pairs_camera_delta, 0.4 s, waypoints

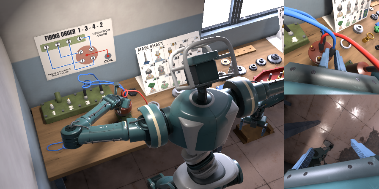R 621 206 1915, 4 71 70, 92 25 -30, 110. L -88 31 1812, 31 -3 95, 92 26 -29, 16. Base. Camera 2211, -3 -71 -70

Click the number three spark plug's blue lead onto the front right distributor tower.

R: position x=+0 y=+0 z=+0 | L: position x=+7 y=-6 z=+18 rotation rx=+0.0 ry=-0.4 rz=-0.3 grip=-16
